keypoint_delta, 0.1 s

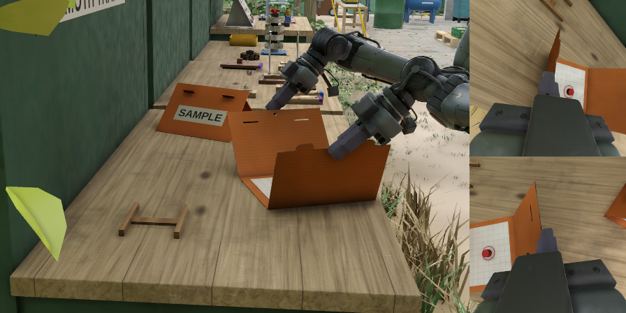R 100 356 1593, -65 73 -18, -27 0 96, 0. L 203 357 1230, -72 69 5, -26 -33 91, 0. Base. Camera 489, 1 29 96, 100 -2 0

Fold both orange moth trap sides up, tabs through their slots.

R504489485500499499500499499 L495506517493485526495495520 B500500500
